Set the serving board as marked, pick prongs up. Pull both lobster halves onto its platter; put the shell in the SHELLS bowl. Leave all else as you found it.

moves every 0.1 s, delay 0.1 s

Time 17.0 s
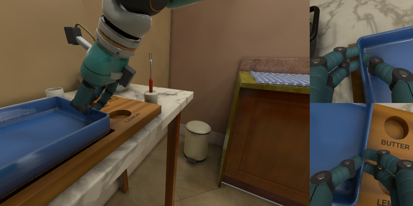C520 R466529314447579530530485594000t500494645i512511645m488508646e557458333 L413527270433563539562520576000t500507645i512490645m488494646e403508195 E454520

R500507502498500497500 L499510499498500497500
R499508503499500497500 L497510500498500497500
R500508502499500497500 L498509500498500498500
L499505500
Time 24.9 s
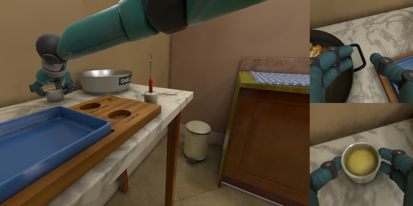C520 R406535373445562557572500570049t500466645i512532646m488532646e507480319 L394489251452564559578500563025t500522646i512479647m488479647e392490160 E454520

R503478498500499500500
R509472495500496500500e518477514
R520474488500490500500
R531483481499486500500
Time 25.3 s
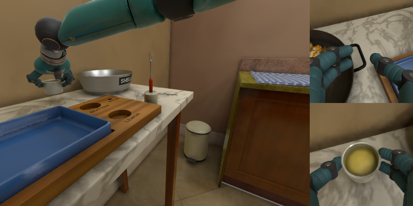C520 R410524370441561553567500575049t500466645i512532646m488532646e516472325 L394489251452564560578500563025t500522646i512479647m488479647e392490160 E454520

R536491478499483500500
R537496476500481500500
R537499476500481500500
R538499476499481500500
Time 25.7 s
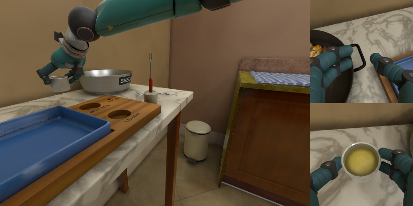C520 R425522359430561536545500589049t500466645i512532646m488532646e538467333 L394489251452564560578500563025t500522646i512479647m488479647e392490160 E454520

R537499476499481500500e543484505
R537499476500481500500e540481501
R536500476500481500500
R535500476500481499500
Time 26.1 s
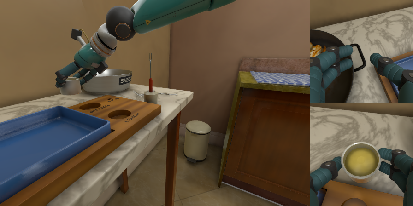C520 R440521349423561516520500598049t500466645i512532646m488532646e555460333 L394489251452564560578500563025t500522646i512479647m488479647e392490159 E454520

R531505479500484499500
R523508484500488500500
R513512491499493500500
R505511497
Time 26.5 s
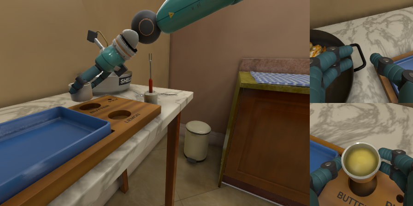C520 R450524341421562502502500600049t500466645i512532646m488532646e564458333 L394490251452564559578500563025t500522646i512479647m488479647e392490160 E454520

R501507500
hold
hold
R504502501
R508504501
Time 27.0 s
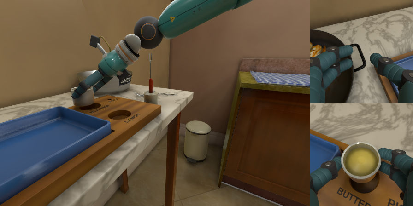C520 R451526341421562501502500600049t500466645i512532646m488532646e564459333 L394489251452564559578500563025t500522646i512479647m488479647e393490160 E454520

R509507502
R508509502
R504511501
R501511500
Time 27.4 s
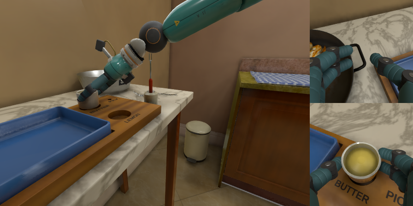C520 R454529342421562501502500600049t500466645i512532646m488532646e566461333 L394489251452564559578500563025t500522646i512479647m488479647e392490160 E454520

R500510499e495501501
R500509500e496500501
Re497501501
hold
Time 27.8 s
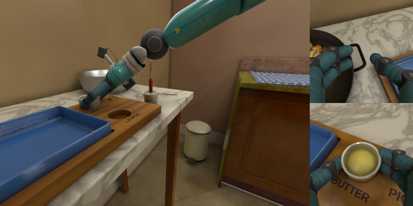C520 R454532342421561501502500600049t500465645i512532646m488532646e565461333 L394489251452564559577500563025t500522646i512479647m488479647e392490160 E454520

hold
hold
Rt500506499i500496500m500496500
Rt500501500i500500501m500500501
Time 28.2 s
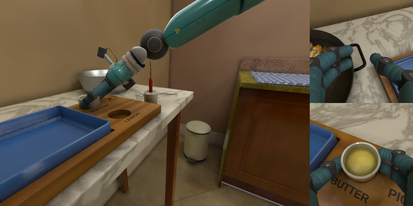C520 R454532342421561501502500600049t500465645i512532646m488532646e565461333 L394489251452564559578500563025t500522646i512479647m488479647e392490160 E454520

Rt500499500i500502500m500502500
Rt500498500i500503500m500503500
Rt500497500i500504499m500505500
Rt500493500i500509500m500510501
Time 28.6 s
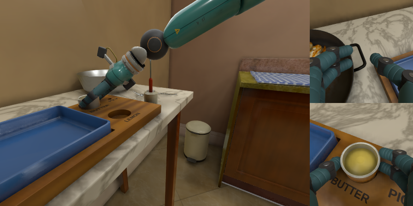C520 R454532342421561501502500600054t500462646i512535647m488532645e565460333 L394489251452564559578500563025t500522646i512479647m488479647e392490160 E454520

R501503500t500492500m500513501
Rt500495500m500514501
Rt500499500m500513501
Rm500511501
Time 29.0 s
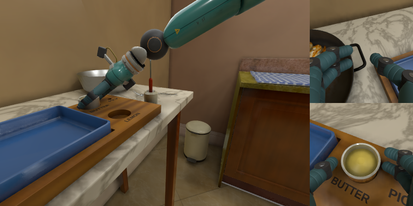C520 R454532342421561501502500600069t500455646i512542647m488541646e565461333 L394489251452564559578500563025t500522646i512479647m488479647e392490160 E454520

Ri500501500m500510501
hold
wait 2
R503499500t500495500i500505500m500511499
R506493500
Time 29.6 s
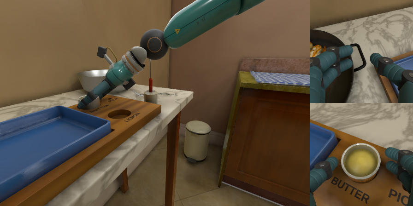C520 R454532342421561501501500600071t500456646i512543647m488546647e565460333 L394489251452564559578500563025t500522646i512479647m488479647e392490160 E454520

R510481498m500508499
R511472493500499500500m500497500
R506475477500497500500i500501500m500493501
R498484461500495499500
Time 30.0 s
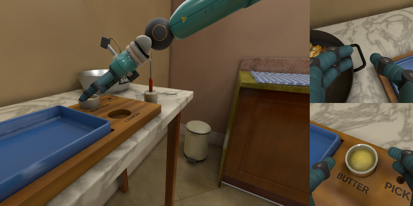C520 R458524340421562501501500600082t500451646i512547647m488554646e571456331 L394489251452564560578500563025t500522646i512479647m488479647e392490160 E454520

R490492452500494498500m500496500
R486496448500494498500
R486499447500493499500
R486499447500493499500e478507504
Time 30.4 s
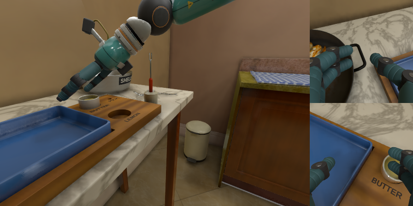C520 R454520319423563494492500600079t500451646i512547647m488548647e566456332 L394489251452564559577500563025t500522646i512479647m488479647e392490160 E454520

R486499447500494499500e474507504
R485498447500494499500
R486500447500493499500
R486498447500493499500
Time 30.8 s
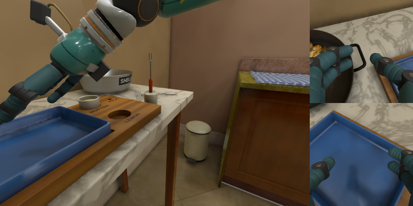C520 R447520296425565487483500598079t500451646i512547647m488548647e554460334 L394489251452564559577500563025t500522646i512479647m488479647e392490160 E454520

R486498448500493499500
R486498448500493499500e456505494
R485498447501494499500e453503492
R485499447501494498500
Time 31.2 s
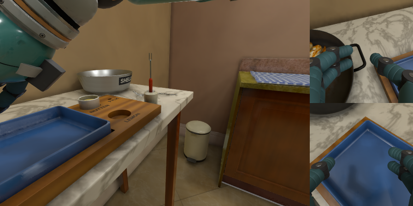C520 R441519273427566480473499596079t500451646i512547647m488548647e536463332 L394489251452564559577500563025t500522646i512479647m488479647e392490160 E454520

R486499447500493498500
R486498448500493499500
R486498447500494499500e454502478
R486499447500494499500e455500474
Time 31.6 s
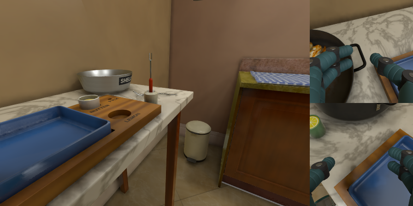C520 R435518250431568473464500593079t500451646i512547647m488548647e515465324 L394489251452564559577500563025t500522646i512479647m488479647e392490160 E454520

R486499448500493499500e457499471
R486499449500493499500
R488498455500494499500
R490498462500496499500
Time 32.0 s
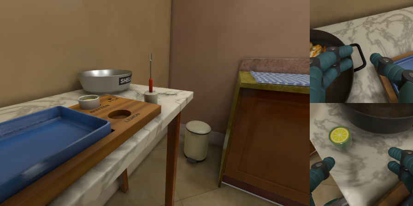C520 R429518228435569467455500589079t500451646i512547647m488548647e498465312 L394489251452564559577500563025t500522646i512479647m488479647e392490160 E454520

R493499474500497500500
R496500485500498500500
R498500494
hold
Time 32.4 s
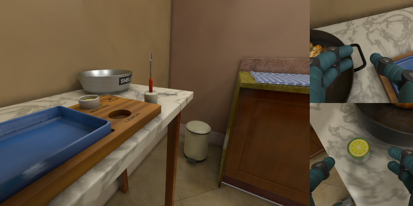C520 R426518218437569465451500587079t500451646i512547647m488548647e493465306 L394489251452564559577500563025t500522646i512479647m488479647e392490160 E454520

R500500500
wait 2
R498503499
R495507497
R492513493
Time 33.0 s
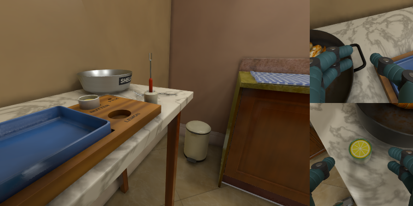C520 R425518218437569465451500587079t500451646i512547647m488548647e492466305 L394489251452564559578500563025t500522646i512479647m488479647e392490160 E454520

R489519490
R486522489
R486522490e490514486
R488521492
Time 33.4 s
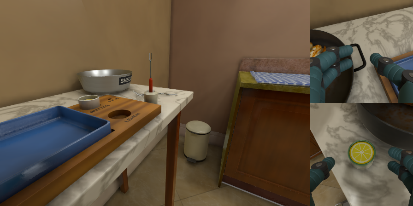C520 R420526214437570465451500587079t500451646i512547647m488548647e488472300 L394489251452564559577500563025t500522646i512479647m488479647e392490160 E454520

R490518493
R492514495
R495508497
R497504499
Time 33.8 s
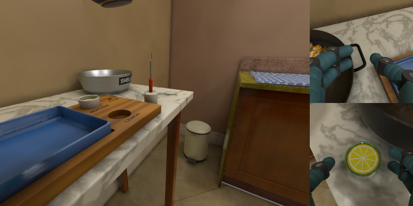C520 R416533211437569465451500587079t500451646i512547647m488548647e486477297 L394489251452564559577500563025t500522646i512479647m488479647e392490160 E454520

hold
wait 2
Rt500504500i500495500m500495500
hold
Rm500495500
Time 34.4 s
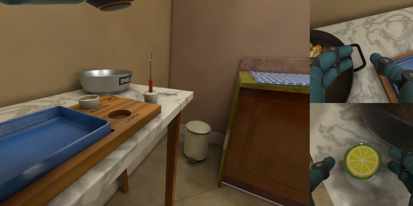C520 R416534211437569465451500587076t500453646i512545647m488546646e486477296 L394489251452564559578500563025t500522646i512479647m488479647e392490160 E454520

Rt500502500i500495500m500495500
Rt500502500i500495500m500495500
Rt500502500i500495500m500495500
Rt500504500i500495500m500495500
